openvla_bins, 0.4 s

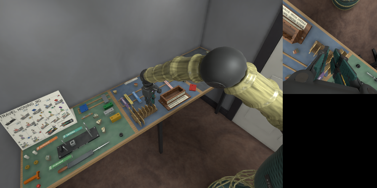R 63 56 1005, 12 70 70, -61 61 -51, 16. Base. Camera 954, -11 -70 -71

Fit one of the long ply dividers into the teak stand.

59 161 165 135 162 162 37 128 128 128
